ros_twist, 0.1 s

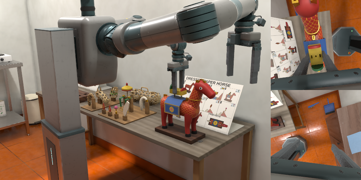R 383 -577 1173, 0 0 -100, -29 -96 0, 128. L 546 -58 983, 0 0 -100, -99 -13 0, 47. Base. Camera -555 -1248 1427, 54 80 -26, 82 -57 -4

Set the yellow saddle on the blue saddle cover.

right_twist: {linear: {x: 0.000, y: 0.000, z: 0.000}, angular: {x: 0.00, y: 0.00, z: 0.00}}
right_gripper: {position: 0.128}
left_twist: {linear: {x: -0.001, y: -0.004, z: -0.020}, angular: {x: 0.00, y: 0.00, z: 0.00}}
left_gripper: {position: 0.044}
cmd_vel: {linear: {x: 0.000, y: 0.000}, angular: {z: 0.00}}
